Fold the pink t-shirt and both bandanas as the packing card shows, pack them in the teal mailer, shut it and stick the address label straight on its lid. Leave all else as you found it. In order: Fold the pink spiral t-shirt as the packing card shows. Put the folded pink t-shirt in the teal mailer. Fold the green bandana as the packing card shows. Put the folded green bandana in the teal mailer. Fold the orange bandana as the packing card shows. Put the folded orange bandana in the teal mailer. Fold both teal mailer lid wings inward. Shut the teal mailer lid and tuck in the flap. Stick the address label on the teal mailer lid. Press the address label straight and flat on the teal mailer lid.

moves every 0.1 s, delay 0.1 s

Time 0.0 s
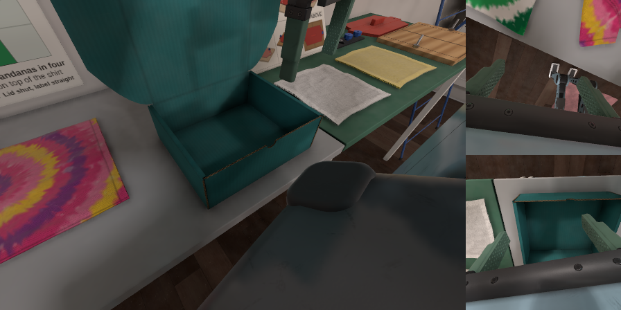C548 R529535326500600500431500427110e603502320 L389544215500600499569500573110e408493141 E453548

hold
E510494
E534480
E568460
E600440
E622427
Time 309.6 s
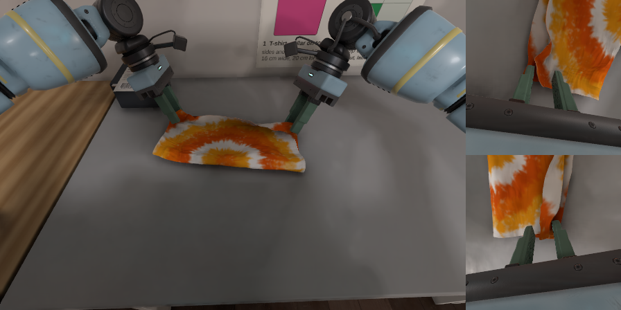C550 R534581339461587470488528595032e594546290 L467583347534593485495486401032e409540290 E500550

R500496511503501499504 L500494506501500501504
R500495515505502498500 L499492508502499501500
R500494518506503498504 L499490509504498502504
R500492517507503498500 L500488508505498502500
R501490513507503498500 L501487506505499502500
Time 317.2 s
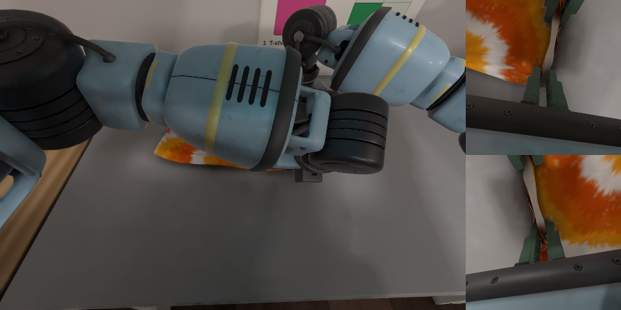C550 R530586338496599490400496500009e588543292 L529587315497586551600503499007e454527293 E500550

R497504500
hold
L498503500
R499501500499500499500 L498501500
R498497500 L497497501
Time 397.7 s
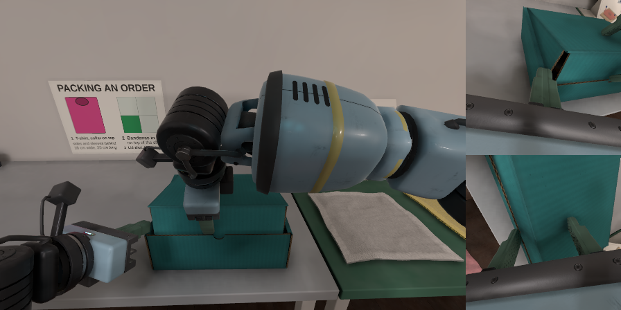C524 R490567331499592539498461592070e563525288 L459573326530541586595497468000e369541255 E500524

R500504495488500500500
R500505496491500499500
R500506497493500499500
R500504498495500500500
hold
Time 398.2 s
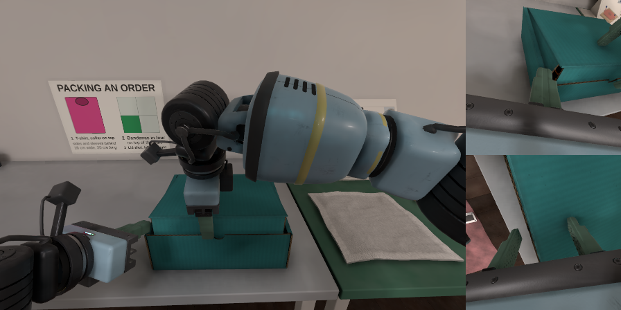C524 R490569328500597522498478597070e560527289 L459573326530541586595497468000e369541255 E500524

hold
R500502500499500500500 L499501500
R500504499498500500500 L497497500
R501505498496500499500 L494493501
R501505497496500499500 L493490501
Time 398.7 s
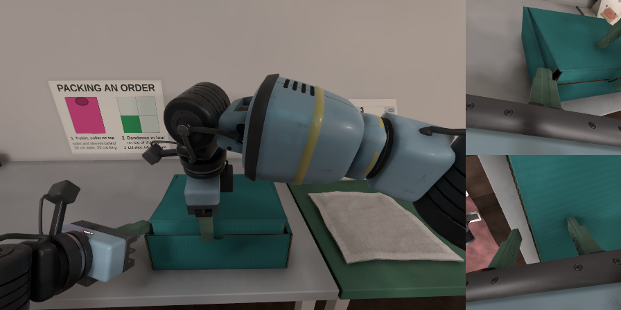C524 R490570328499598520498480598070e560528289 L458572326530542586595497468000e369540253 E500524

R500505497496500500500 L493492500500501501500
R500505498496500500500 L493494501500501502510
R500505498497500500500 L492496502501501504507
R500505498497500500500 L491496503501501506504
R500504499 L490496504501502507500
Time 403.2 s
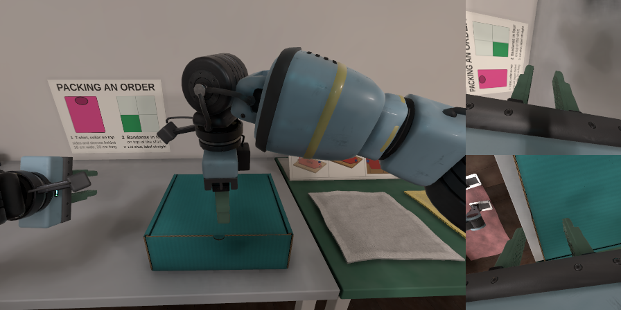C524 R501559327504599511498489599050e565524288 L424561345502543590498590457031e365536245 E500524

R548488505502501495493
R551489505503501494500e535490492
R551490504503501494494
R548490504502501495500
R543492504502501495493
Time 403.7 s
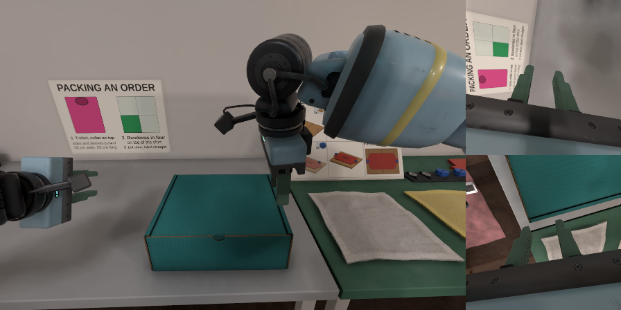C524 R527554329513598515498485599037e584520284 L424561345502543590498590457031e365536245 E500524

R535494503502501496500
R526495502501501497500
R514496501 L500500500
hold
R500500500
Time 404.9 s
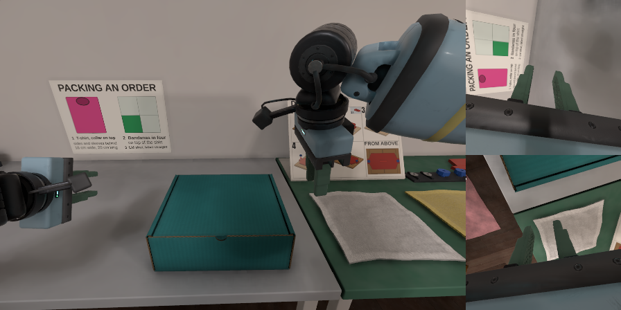C524 R539552330517597517499483599030e591520281 L424561345502543590498590457031e365536245 E500524

B502511500
B502513500
B502514499
B503516499
B503518500
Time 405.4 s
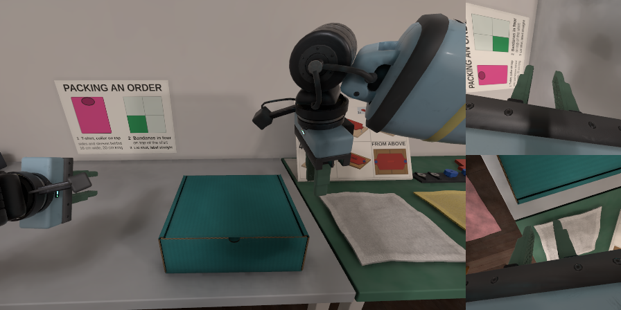C524 R539552330517597517499483599030e591520281 L424561345502543590498590457031e364536245 E500524

B503520500
B503522500
B504524499
B504525499
B504527499
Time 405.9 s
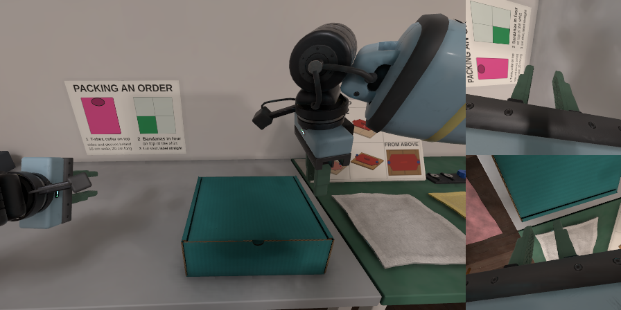C524 R539552330517597517499483599030e591520281 L424561345502543590498590457031e365536245 E500524

B504528500
B505530500
B505531500
B505532499
B505533499
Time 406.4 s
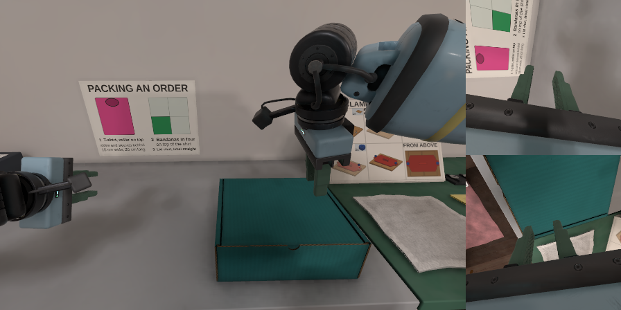C524 R539552330517597517499483599030e591520281 L424561345502543590498590457031e365536245 E500524

B505535499
B506536499
B506537499
B506537500
B506538500
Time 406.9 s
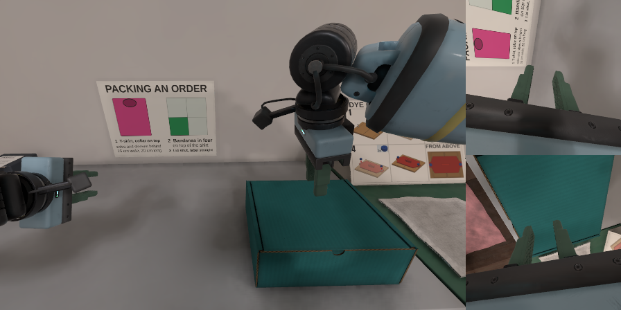C524 R539552330517597517499483599030e591520281 L424561345502543590498590457031e365536245 E500524

B506539499
B506540499
B506540499
B506540499
B506540499
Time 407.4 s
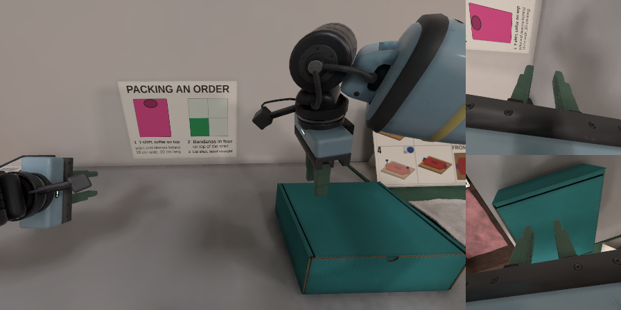C524 R539552330517597517499483599030e591520281 L424561345502543590498590457031e365536245 E500524

B507541500
B507541500
B506541499
B506541499
B506541499
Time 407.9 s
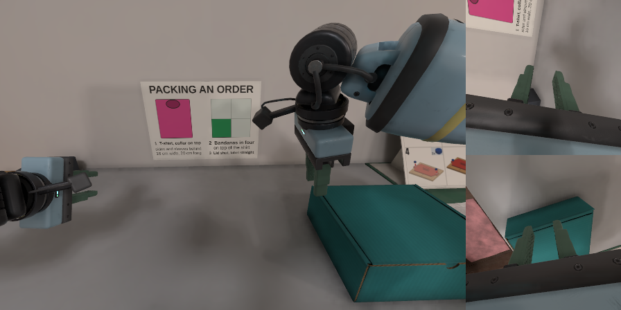C524 R539552330517597517499483599030e591520281 L424561345502543590498590457031e365536245 E500524

B507540499
B507540499
B506539499
B506539499
B506538500
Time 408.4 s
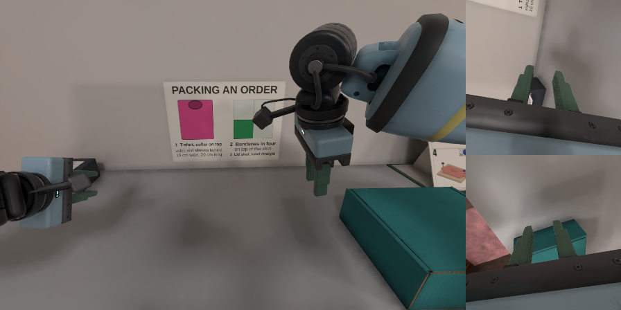C524 R539551330517597517499483599030e591520281 L424561345502543590498590457031e365536245 E500524

B506537500
B505536499
B505536499
B505535499
B506533500
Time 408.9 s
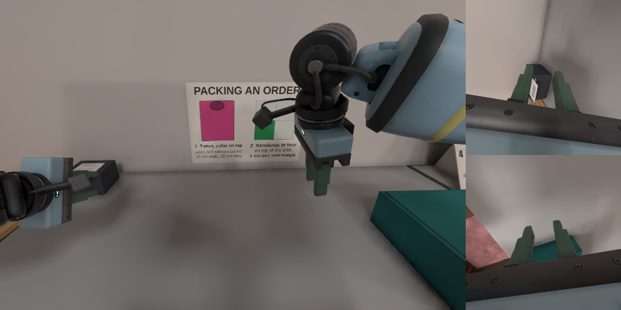C524 R539551330517597517499483599030e592520281 L424561345502543590498590457031e365536245 E500524

B505532500
B505531499
B505529499
B504528499
B504526500
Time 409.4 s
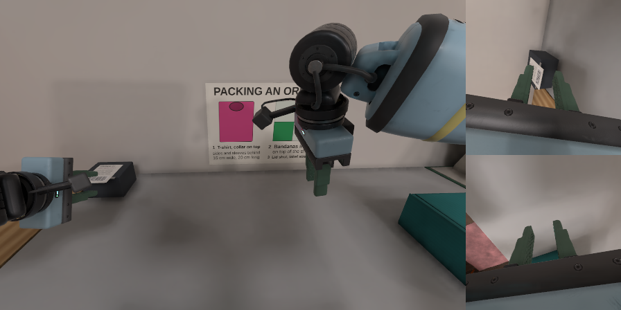C524 R539552330517597517499483599030e591520281 L424561345502543590498590457031e365536245 E500524

B504525500
B504523500
B503522499
B503520499
B503518500
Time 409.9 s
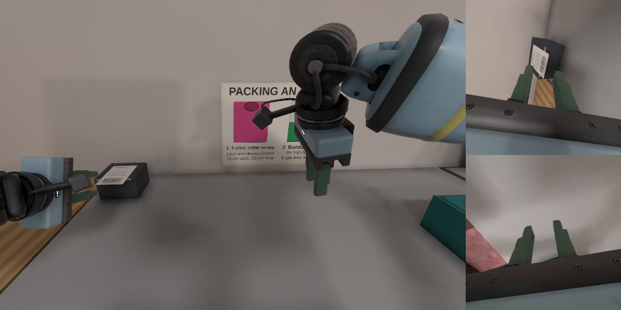C524 R539551330517597517499483599030e591520281 L424561345502543590498590457031e365536245 E500524

B503516500
B502514500
B502512500
B501510500
B501509499
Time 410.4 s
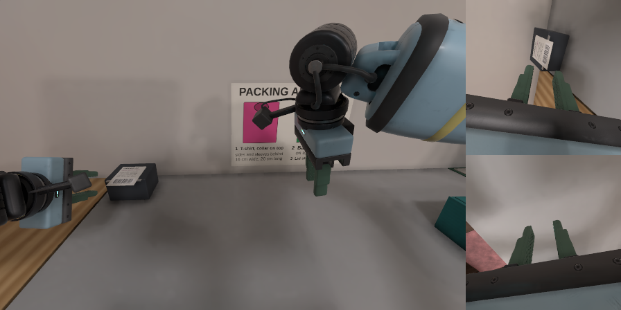C524 R539551330517597517499483599030e592520281 L424561345502543590498590457031e365536245 E500524

B501507499
B501504500
B501502501
hold
hold
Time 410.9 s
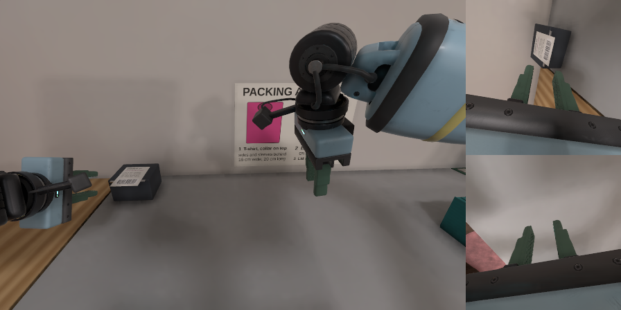C524 R539552330517597517499483599030e591520281 L424561345502543590498590457031e365536245 E500524

hold
L500503504502500500500
L500507508504499500497
L500511511505499500500
L500513513506499500500
L500514516507498500500
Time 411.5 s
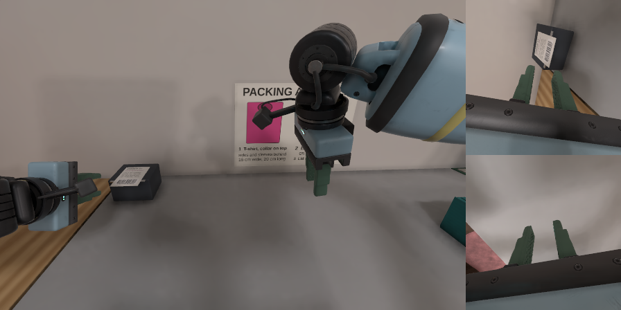C524 R539552330517597517499483599030e591520281 L424565349501537593499593463028e366539248 E500524

L500515517508498500500
L499516518508498500500
L500516517508498500497
L500516517508498500500
L500516516508498500500
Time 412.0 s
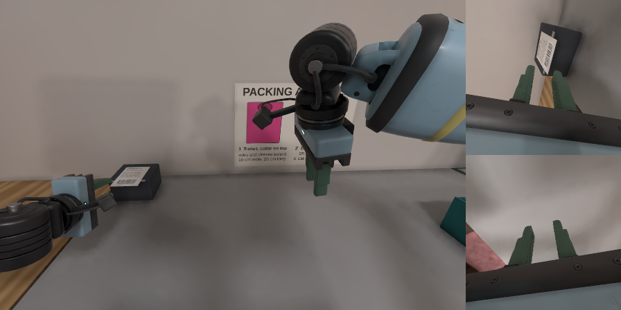C524 R539551330517597517499483599030e591520281 L424573358498523597500597477025e369546255 E500524

L500514515507499500500e508512511
L500512513507499500500e508508511
L500510510506499500500e507508509
L500509507504499500497
L500503504
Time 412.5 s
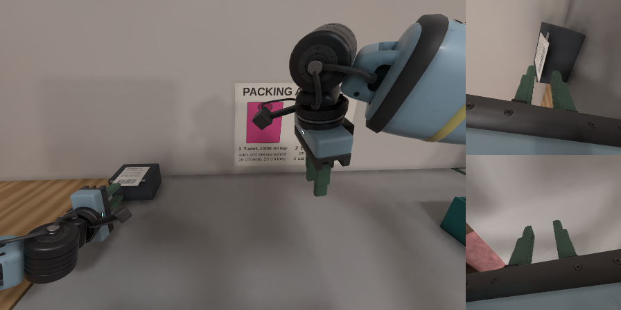C524 R539552330517597517499483599030e591520281 L424580365495511599501599489023e373551260 E500524

hold
hold
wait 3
L499499504
L499499509500500500497
L499500512
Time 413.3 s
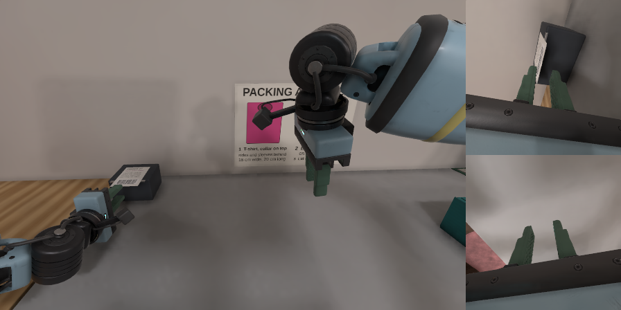C524 R539552330517597517499483599030e591520281 L424580367495510599501599490021e374552262 E500524

L499501513
L499500513
L500500512
L500500510
L500501507500500500497
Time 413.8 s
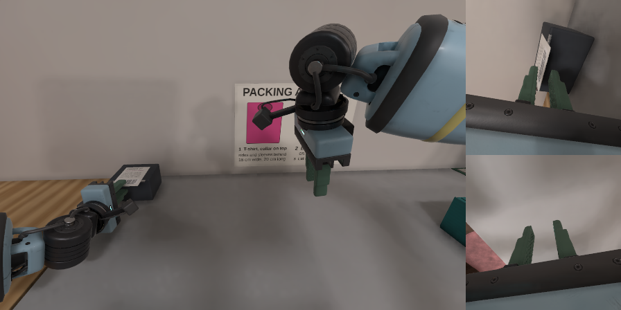C524 R539552330517597517499483599030e591520281 L424580374495510599501599490019e377553265 E500524

L499501503
L499500501
hold
L500500500500500500485
hold
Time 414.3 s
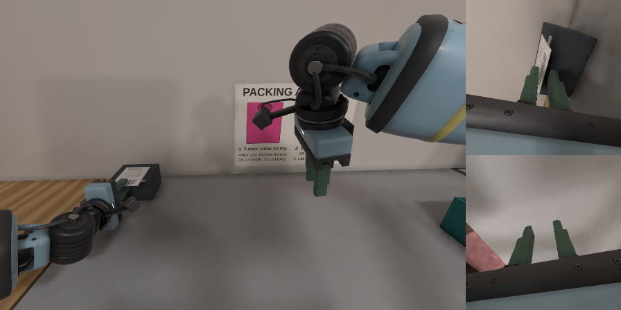C524 R539552330517597517499483599030e591520281 L423580375495510599501599490009e377553265 E500524

hold
hold
hold
hold
L500502500
L500500500
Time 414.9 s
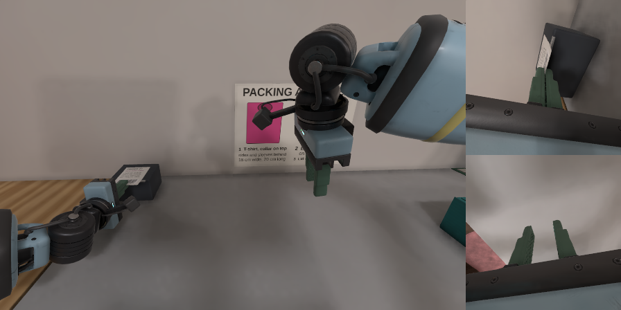C524 R539552330517597517499483599030e591520281 L423579376495509599501600491000e377553265 E500524

L500497499
L500494499
L500492499
L500492498
L500491499
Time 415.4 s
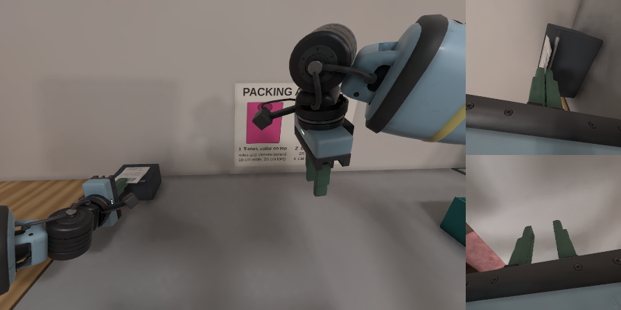C524 R539552330517597517499483599030e591520281 L423577375495510599501599490000e376551264 E500524

L500490499
L501489496e499491499
L502487492
L504484488
L505483483
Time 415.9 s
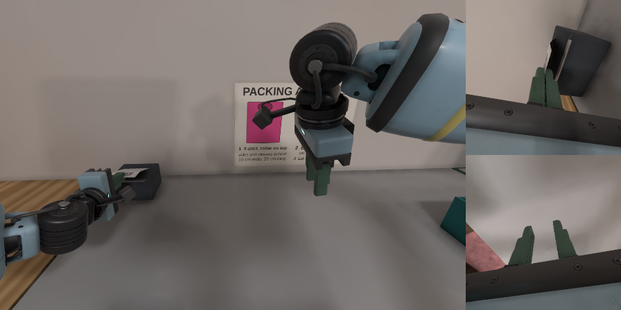C524 R539551330517597517499483599030e591520281 L424570372495510599501599490000e375547262 E500524

L505482480
L506481479
L506482479
L506483480
L505487484
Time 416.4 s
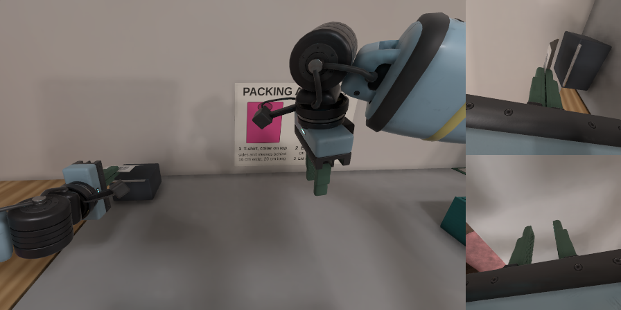C524 R539551330517597517499483599030e591520281 L427561361495510599501599490000e371543257 E500524

L504490489
L502495494
hold
hold
hold
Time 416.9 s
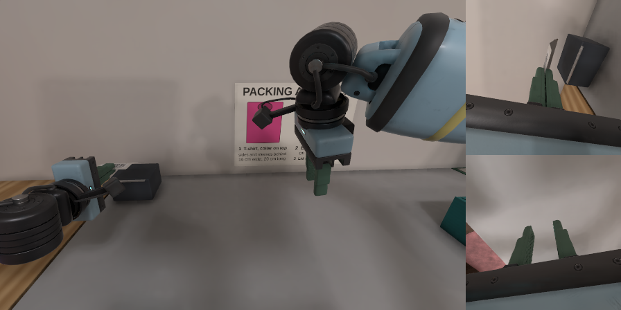C524 R539551330517597517499483599030e591520281 L428557357495510599501599490000e370542256 E500524

hold
B500498500
B499496501
B499494501
B498492501
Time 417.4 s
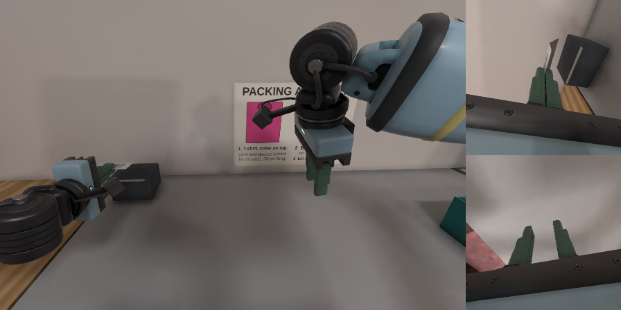C524 R539551330517597517499483599030e591520281 L428557357495510599501599490000e370542256 E500524

B498491501
B498489502
B497487502
B497485502
B496483503
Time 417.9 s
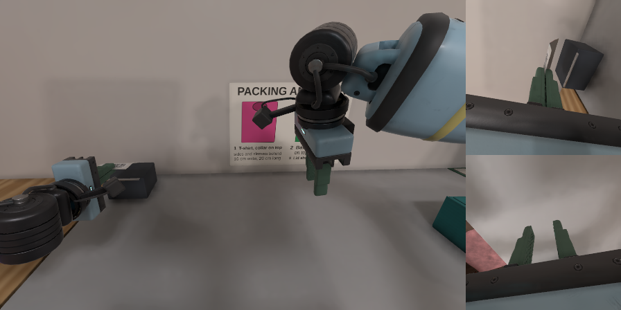C524 R539551330517597517499483599030e591520281 L428557357495510599501599490000e370542256 E500524

B496481503
B496479503
B496478503
B495476504
B494475504
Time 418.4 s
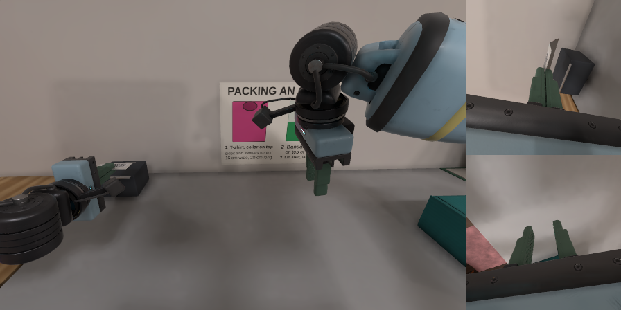C524 R539551330517597517499483599030e591520281 L428558357495510599501599490000e370542256 E500524

B494473504
B494472504
B494470505
B494469505
B493468505
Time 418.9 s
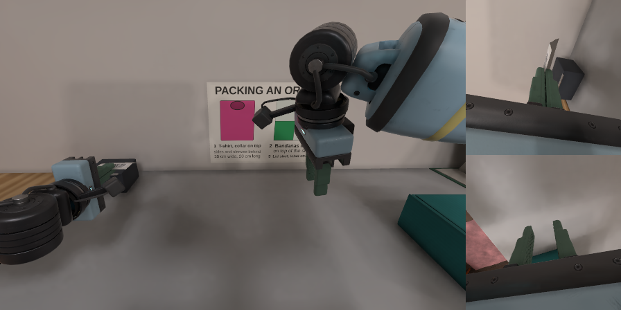C524 R539551330517597517499483599030e591520281 L428557357495510599501599490000e370542256 E500524

B493467505
B493465505
B493464506
B492463506
B492463506
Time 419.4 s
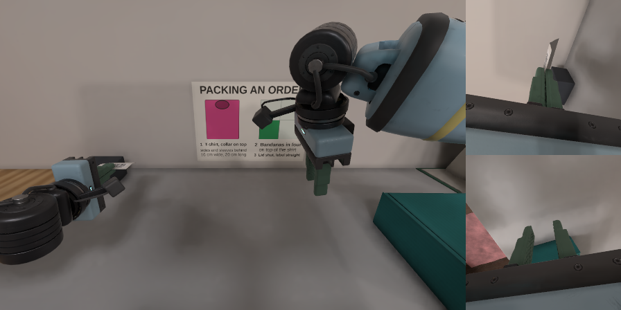C524 R539551330517597517499483599030e591520281 L428557357495510599501599490000e370542256 E500524

B492462506
B492461506
B492461506
B492460506
B492460506
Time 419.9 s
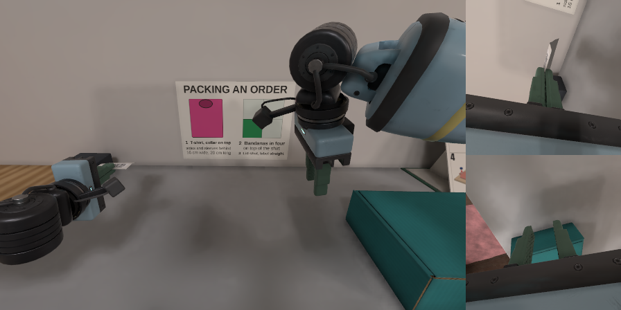C524 R539551330517597517499483599030e591520281 L428557357495510599501599490000e370542256 E500524

B492459506
B491459506
B491459506
B491459506
B492459507
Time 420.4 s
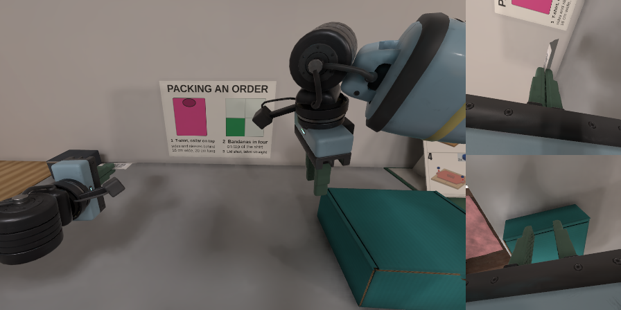C524 R539551330517597517499483599030e591520281 L428557357495510599501599490000e370542256 E500524

B492459507
B492459506
B492460506
B492461506
B492461506
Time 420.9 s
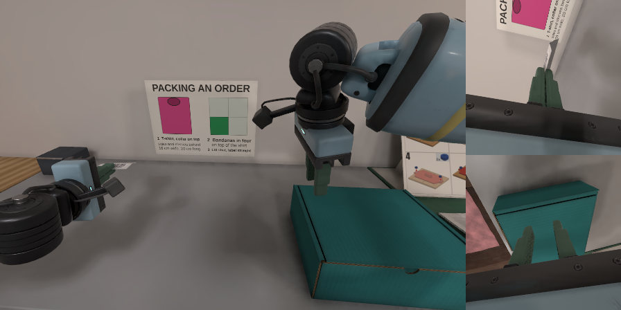C524 R539551330517597517499483599030e591520281 L428557357495510599501599490000e370542256 E500524

B492461506
B492462506
B492463506
B492464505
B492464505
